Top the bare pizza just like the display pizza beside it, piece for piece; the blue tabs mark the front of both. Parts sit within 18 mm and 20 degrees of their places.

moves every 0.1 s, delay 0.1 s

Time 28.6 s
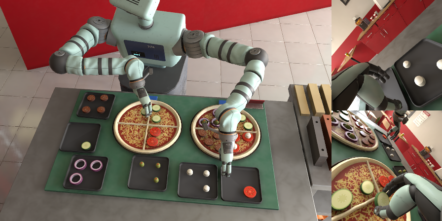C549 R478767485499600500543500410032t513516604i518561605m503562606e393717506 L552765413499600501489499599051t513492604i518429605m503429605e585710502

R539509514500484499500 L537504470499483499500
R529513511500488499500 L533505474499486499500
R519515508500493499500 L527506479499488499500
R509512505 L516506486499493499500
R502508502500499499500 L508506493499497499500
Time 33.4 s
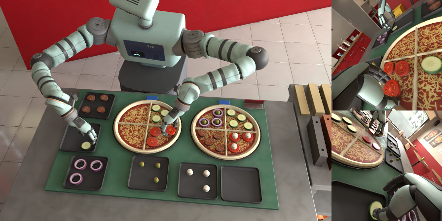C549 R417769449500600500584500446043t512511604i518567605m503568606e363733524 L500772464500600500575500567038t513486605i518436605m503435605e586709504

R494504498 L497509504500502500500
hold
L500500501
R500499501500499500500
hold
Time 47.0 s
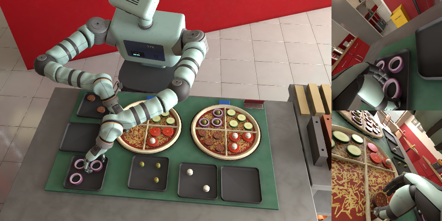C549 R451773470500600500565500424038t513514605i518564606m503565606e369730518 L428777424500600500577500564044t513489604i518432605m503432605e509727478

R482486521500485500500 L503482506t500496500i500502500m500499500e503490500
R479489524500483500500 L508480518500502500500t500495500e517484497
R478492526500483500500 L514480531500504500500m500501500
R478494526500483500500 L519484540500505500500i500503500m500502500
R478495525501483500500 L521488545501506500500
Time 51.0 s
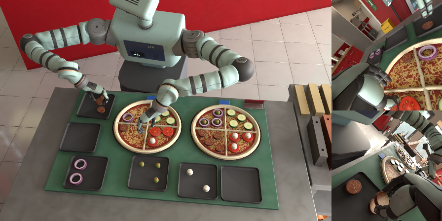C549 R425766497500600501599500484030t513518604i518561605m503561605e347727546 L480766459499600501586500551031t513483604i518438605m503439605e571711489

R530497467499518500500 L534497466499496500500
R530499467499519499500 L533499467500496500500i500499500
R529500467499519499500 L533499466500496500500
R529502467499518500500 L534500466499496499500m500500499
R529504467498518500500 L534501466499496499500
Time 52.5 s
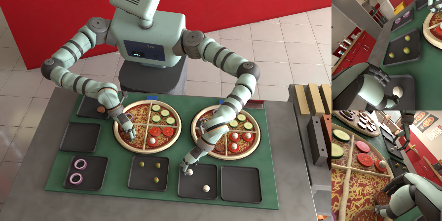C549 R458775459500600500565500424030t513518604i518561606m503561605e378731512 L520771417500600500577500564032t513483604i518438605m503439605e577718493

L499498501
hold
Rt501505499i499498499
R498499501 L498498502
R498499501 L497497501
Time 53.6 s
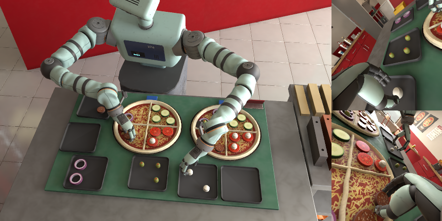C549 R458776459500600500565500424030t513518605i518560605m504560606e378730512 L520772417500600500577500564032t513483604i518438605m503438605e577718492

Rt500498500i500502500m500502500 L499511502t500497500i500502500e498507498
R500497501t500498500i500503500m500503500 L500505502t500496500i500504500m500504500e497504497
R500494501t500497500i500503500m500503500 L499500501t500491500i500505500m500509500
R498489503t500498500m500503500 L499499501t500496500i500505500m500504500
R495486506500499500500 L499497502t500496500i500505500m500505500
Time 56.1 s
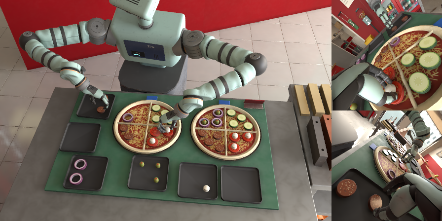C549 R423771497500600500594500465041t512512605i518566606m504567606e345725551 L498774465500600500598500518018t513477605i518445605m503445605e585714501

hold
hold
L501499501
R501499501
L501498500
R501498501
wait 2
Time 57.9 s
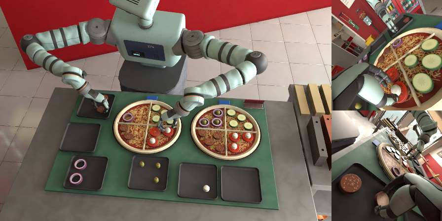C549 R423777497500600500594500465031t512516605i518560606m504560606e345728550 L499769464500600500598500519029t513482605i518440605m503440605e586713502

R513481493501507500500t501506499i500496499m500497499 L519491467500484500500
R522481486501512500500 L521493464500483500500i499500500
R529484481500515500500 L521496463500483500500
R531489479499516500500 L520497463499483500500
R532492479499516500500 L520497464499482500500
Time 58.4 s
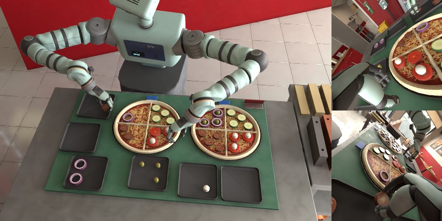C549 R432768491500600501587500451030t513517604i518560605m504560605e350725541 L509765446500600501589500546032t513483605i518439605m503439605e586712502

R533494479499516500500 L520498464499482500500
R533497479499516500500 L520499464499482500500
R532500479500516500500 L520499464499482500500e490500488
R532501479500517499500 L519500464499482500500
R532503480499517499500 L519501464499482499500
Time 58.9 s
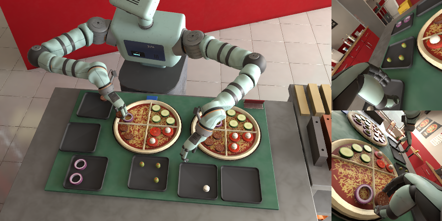C549 R450766479499600501568501427030t513517604i518560605m504560605e365723522 L520765425499600500569500572032t513483605i517439605m503439605e583713499

R532507480499516500500 L519502464500483499500
R530510481499515500500 L519503465499483500500
R522514486499512500500 L518506467499483500500
R514516491499508500500 L515507471499486499500
R506513496 L509507480499491499500
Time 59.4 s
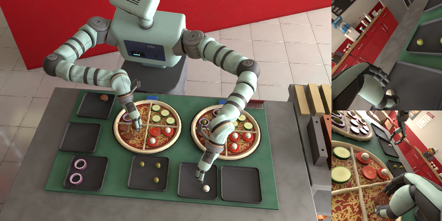C549 R466771468500600501545501411030t513517604i518560605m504560605e383723509 L531767405499600501542500591032t513483605i517439605m503439605e576716492

R501509500 L504506490499496499500
R499504502 L501503497
hold
hold
hold
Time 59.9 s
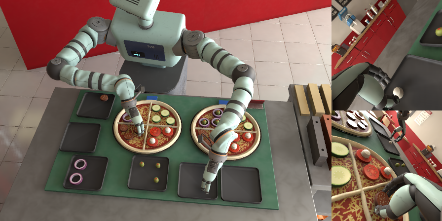C549 R468776466500600500542500409030t513517604i518560605m504560605e386727508 L534770399500600500534500594032t513483605i517439605m503439605e572718489

hold
L499498502
R499498501t499505499m500499500 L498498502
hold
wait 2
R499499501t501502500i500499500m500499500 L499506502
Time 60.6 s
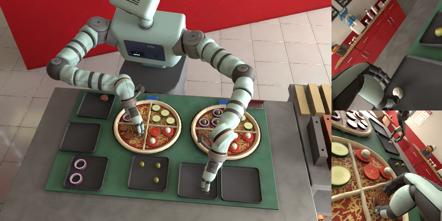C549 R468776466500600500542500409030t512517604i518560605m504560606e386727508 L534771399500600500534500594032t513483605i517439605m503439605e572718488

Rt501500500i500500501m500499500 L499513502t500496500i500502501m500503500
R499499501t500499500i500501500m500501500 L499513502t500497499i501500500m500501499
Rt500498500i500501500m500502500 L499509502t500495499i500502499m500502499
R499496502t500498500i500502500m500503500 L499505502t500496500i500505500m500505500
R498492501t500501500i500499500m500499500 Li500507500m500504500
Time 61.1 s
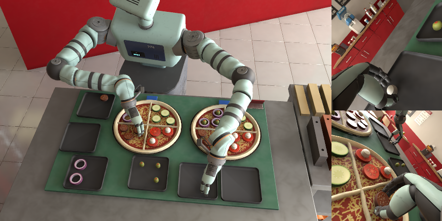C549 R468776466500600500542500409033t512516604i518561606m504561606e386727508 L534776399500600500535500594027t513480604i518440605m503440605e572720488

R494486497500504500500t500496500i500505500m500505500 Lt500497500i500504500m500504500
R488482493500508500500t500490500i500511500m500511500 Lt500496500i500505500m500504500
R482483488500513500500t500491500 L499492502t500501500i500504500m500504500
R477487484500516500500 L497486504t500498500i500501500m501500500
R475490483500518500500 L490480514500503500500t500496499e503489504
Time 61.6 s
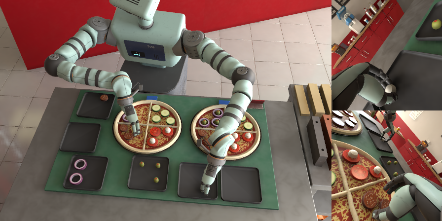C549 R463770463500600500532500405050t512508605i518570606m504571606e384722509 L534776399500600500535500594019t513478605i518446606m503446605e572720488

R474492482499518500500t501499500 L482477526500506500500t500494499i500501500m500501500e508483509
R474494482499518500500 L475480536500508500500
R474495482500518500500 L470485541500509500500i500503499
R474495482500518500500 L469489543501510500500m500502499
R474496482500518500500 L468492543501510500500
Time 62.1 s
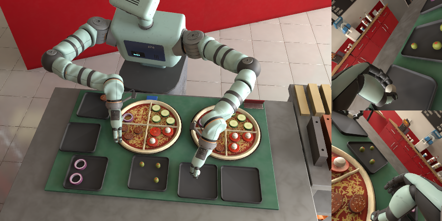C549 R449766452500600500498500400054t513506604i518572606m504573606e382718510 L524767413500600499545501590018t513477605i518446606m503445606e578713494

R474497482499518501500 L467495543501510500500
R474498482499518501500 L467496544501510500500
R474498482499518500500 L468497544501510500500
R474499482499518500500 L468498544501510501500
R474500482500518500500 L467500544501510501500
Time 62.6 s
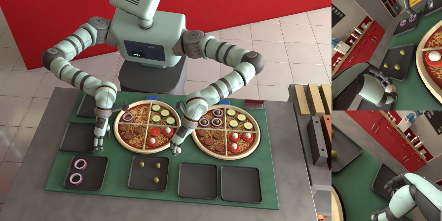C549 R435765441500600500464500407054t513506604i518572606m504573606e383716510 L507765436501600499560500580018t513477605i518447605m503446605e581710498

R474500482500518500500 L467502544500510500500
R474501482499517501500 L468505543500510500500e489498491
R474502482499517501500 L470507541501510500500
R475504483500517500500 L476510533501507500500
R477506484500516500500 L483513524501504500500
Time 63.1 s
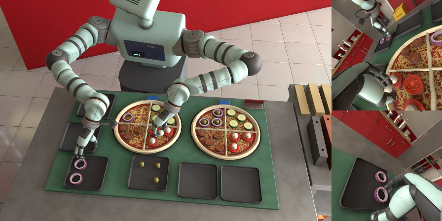C549 R421767431500600500435500424054t513506604i518572606m504573606e388717508 L490767459500600499574500568018t513477605i518447605m503446605e577709495

R483507488499510501500 L491511513
R490507494499505501500 L497508505500501501500
R495503499 L499504502
hold
R500498502
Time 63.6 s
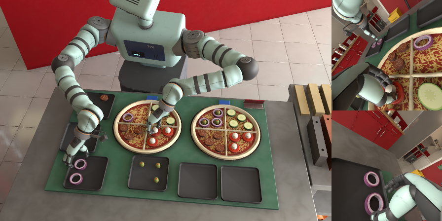C549 R413771424500600500423500436054t513506604i518572606m504573606e393720505 L485773465500600500576501564018t513477605i518447605m503446605e574712492

hold
hold
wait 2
R501498502 L501499501
Lt501496499
L500498501
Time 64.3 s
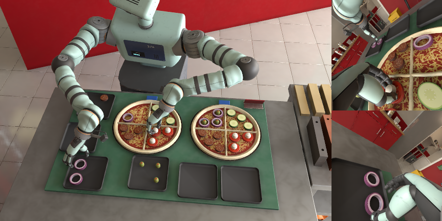C549 R413771425500600500423500436054t513506604i518572606m504573606e393720505 L485773465499600500576501564018t513477605i518447605m503446605e575712492

hold
hold
R499507502 L499499501500500499500t500498500i500501500m500501500
R499514501t500502500i500499500m500498500 L499500501t499500500i500501500m500500501
R500514501t500504500m500499499 Lt500501500i500499500m500499500
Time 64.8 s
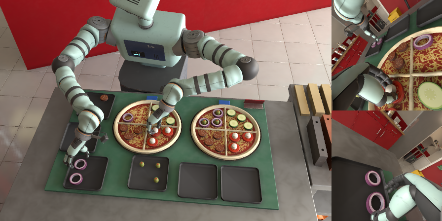C549 R413773425500600500423500436054t513506604i518572606m504573606e393721505 L485773465500600500576500564019t513477605i518446605m503445605e574712492

R500511502m500499499 L500498501t500502500i500498500m500498500
R499505502t500504500i500496500m500495500 L500495502t500502500i500497500m500497500
Rt500505500i500491500 L500493502t500502500i500497500m500497500
R500493502i500496500m500495500 L500489501i500497500
R501486503t500499500m500495500 L500485500
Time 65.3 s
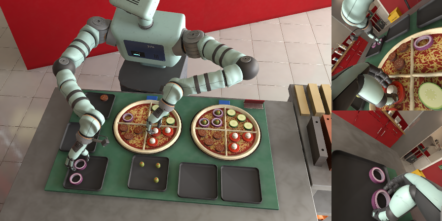C549 R413777425500600500423500436044t513511605i518567606m504568605e393724505 L485772465500600500576500564025t513480605i518443605m503442606e575711492

R508479512500498500500t500502500i500498500m500499500e495486504 L504486497500499500500
R517476523500495500500t500504500i500497500e490481506 L508490494500498500500
R524479533500493500500t500505500e487483507 L511492490500496500500
R530485540500492499500i500497499e489484507 L511493486500494500500
R532490543501492499500m500499499 L510495484499493500500
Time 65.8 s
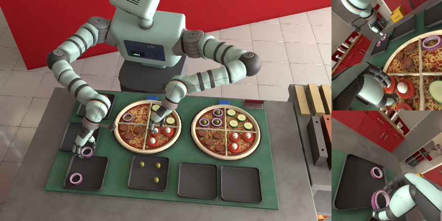C549 R421767435500600499429499430043t513511605i518566606m504567606e389716508 L489767461500600500573500568026t513480605i518441605m503441606e577709495

R533492543501492500500 L508495483499493500500
R534495543501491500500m500499500 L506496482500494500500
R533495543501491500500 L504497481500494500500
R533497544501491500500 L500498481500493500500
R533499544501491500500 L498497481499493500500
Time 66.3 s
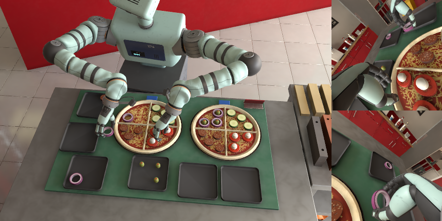C549 R440765458500600499441499419042t513511605i518566605m504567605e387707510 L493766450500600501565500576026t513480605i518441605m503441606e577709495

R534500544501492499500 L495497480499493499500
R534501544501492499500 L492498479499493500500
R533503544501491500500 L488499478499492500500
R534504544501491500500e526495494 L484500478500491500500
R533507543501491500500 L478501477500490500500e468500482
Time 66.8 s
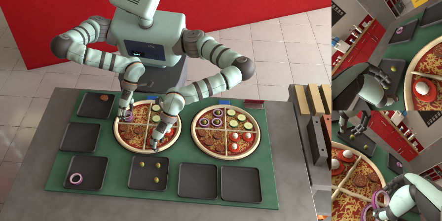C549 R458766481500600499455499411042t513511605i518566605m504567605e396699510 L489765438500600500553500585026t513480605i518441605m503441606e570710489

R531511540501492500500 L474502476499488500500
R524514532501494499500 L471502478499488500500
R516516523501496499500 L473505482499490500500
R508513512 L479506488499494500500
R502509504500499500500 L487505494499497500500
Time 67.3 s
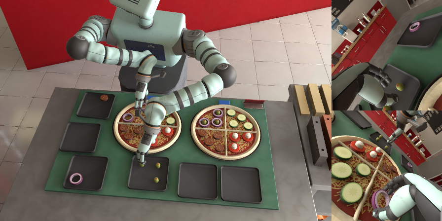C549 R471774498500600500465500406042t513511605i518566605m504567605e412699507 L475768426500600501536499593026t513480605i518441605m503441606e552710480

R499504502 L494502498
hold
R500499501
hold
Rt500503500i500498500 L500500501
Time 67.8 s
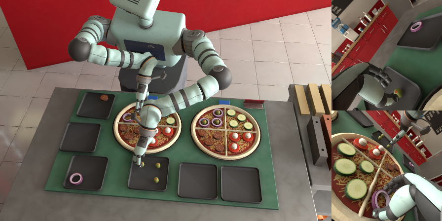C549 R471776498500600500466500406042t513511605i518566605m504567605e414700506 L473769425500600500534500594026t513480605i518441605m503441606e548712479

Rt500501500i500499500 L500506501
R500499501t500499500i500501500m500501500 L500513502t500496500i500503500m500504500
Rt500498500i500501500m500502500 L499514502t500495499m500502499
Rt500498500i500502500m500503500 L499510502t500495499m500502499
R499495502t500497500i500503500m500503500 L500505502t500496500i500504500m500505500
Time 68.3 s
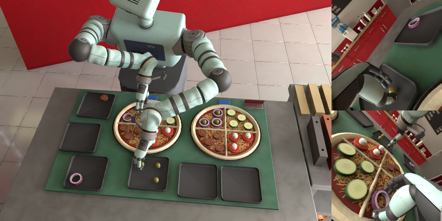C549 R471776498500600500466500406045t513510605i518567605m504568605e414700506 L473775425500600500534500594020t513477604i518444605m503444605e547714478

R497491501t500497500i500504500m500504500 L500502501i500505500m500504500
R490488500i500504500 Lt500497500i500506500m500505500
R479486498500501500500 L499498502t499500500i500503500m500502500
R465486493500502500500 L499495502t500497499i499502499
R453487488500503500500e445503511 L499491502m500499500
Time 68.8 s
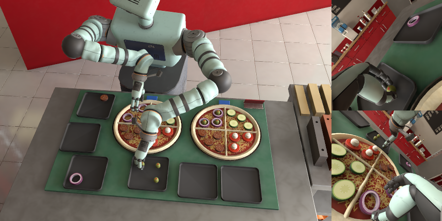C549 R465771497500600500465500406052t513507605i518572605m504572605e408697508 L473776425500600500534500594014t512475605i518448606m503449605e547715478

R448489484500504500500e441510515 L498487504t501495499i500502499m500501499
R449491481500504500500 L497484508
R451493478500504501500 L496483514
R452494475499503501500 L495485520
R455495470499503500500 L493488523
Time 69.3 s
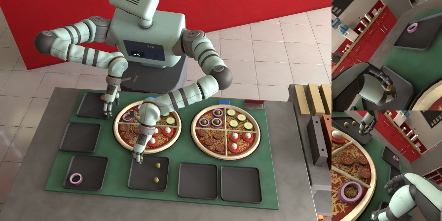C549 R437767486500600500459501409053t513507605i518572605m504572605e379700517 L472770429500600500534500594012t513474604i518448605m503448605e548712479

R457496466500504500500 L492490525
R461496463500504501500 L492492527e496489502
R465496460499503501500 L492493528
R471497456499503500500 L492494530
R475499453499504500500 L491496532
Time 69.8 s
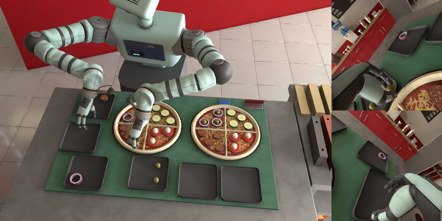C549 R415765465500600501453501412053t513507605i518572605m504572605e364708526 L467765443500600500534500594012t513473604i518448605m503448605e548706480

R481499449499504500500 L490497536
R487500448499503500500 L488498540
R493500447498503501500 L487499544
R498501446498503501500 L486501547
R504502446498503500500 L486505549
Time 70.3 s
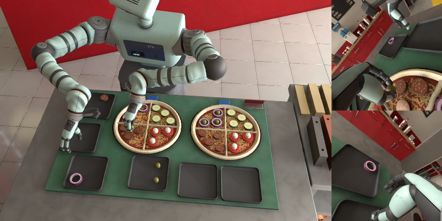C549 R406766437500600501448501415053t513507605i518572605m504572605e371715518 L460765465500600499534500594012t513473604i518448605m503448605e542701481

R509503446498503500500 L486509548
R513505451498503500500 L489513538
R515506460498503500500 L493516526
R514505474 L497514514
R511505488 L499509505
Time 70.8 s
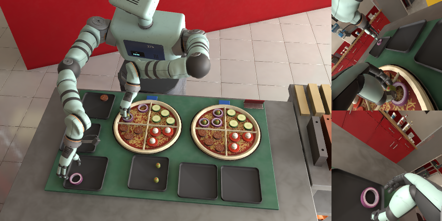C549 R410769411501600501443502418053t513507605i518572605m504572605e399723503 L454772484500600500534500594012t513473604i518448605m503448605e527698481

R507502496 L500504501
hold
hold
hold
hold
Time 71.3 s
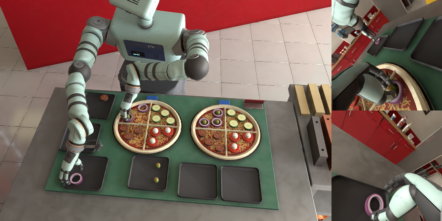C549 R412771408500600500443500418053t513507605i518572605m504572605e410726502 L454774484500600500534500594012t513473604i518448605m503448605e525700480

R501506505 L500499501t500497499m500501500
R502514507 Lt500499500i500501500
R501514506 Lt500501500i500499500m500499500
R500510504t500502500i499497500m500497500 Lt500501500i500498500
R500505503t500508500i499495500m500495500 L501496501t500502500i500498500m500498500
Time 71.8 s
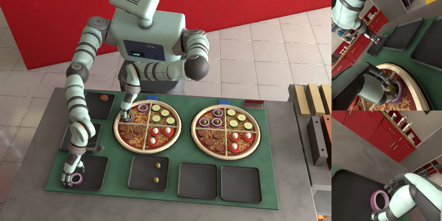C549 R412776409500600500443500418053t513507605i518572605m504572605e407728502 L454775484500600500534500594014t513474604i518447605m503448605e525700480

Rt500509500i500495500m500495500 L501492501t500499500i500501500m500500499
Rt500504500i500495500m500495500 L501485499t500503500i500497500m500497500
R501495504t500500499i500499500m500499500 L503481494t500505500i500495500m500495500
R501488505t500502499i500498500 L509482479m500495501
R503482507500498500500t500504500 L516486464
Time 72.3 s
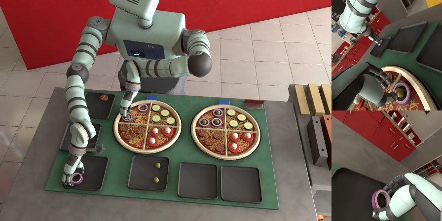C549 R412776409500600500443500418044t513511605i518567605m504567606e407729502 L455768482500600500534500594022t513478604i518443605m503444605e528697481

R512480517500492500500t500504500i500498500m500499500 L521490455
R520481528500486500500m500498500e460484509 L522493452
R523484536501483500500i500497500 L521495452
R526487539501482500500 L521496451
R527490539501482500500 L522497450
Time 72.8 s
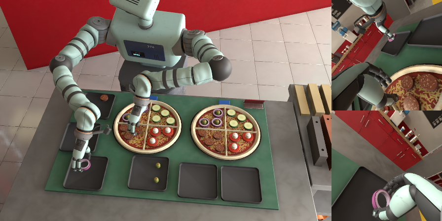C549 R421768421500600499462499408043t513512605i518567605m504567606e391721506 L467765456500600501534499594025t513480604i518442606m503442605e546702481

R528493538501482499500 L522498450
R528495538501482499500 L522499451e509509500
R527495538501482500500 L522500451
R527496538501482500500 L521500451
R528497538501481499500 L521502452
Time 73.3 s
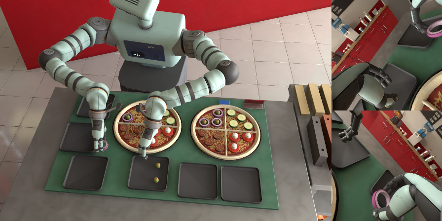C549 R436765442500600499494499400042t513512605i518566605m504567606e379718512 L479765428500600501534499594025t513480604i518441606m503442605e554708482

R528499538501481499500e494499504 L519505457
R527500538501482500500 L516506463
R528500538501482500500 L510506476
R528501538501481500500 L504506488
R528502538501481500500 L501503496
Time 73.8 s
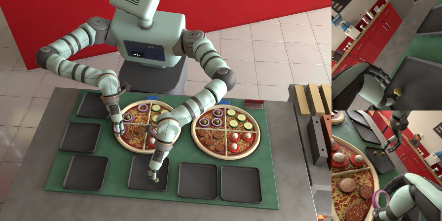C549 R451765462500600500529500404042t513512605i518566605m504567606e376717514 L488768408500600501534499594025t513480604i518441606m503442605e552715479

R528504538501482499500
R527507537500482499500
R526509536500482500500
R522512530501485500500
R517516523501490499500
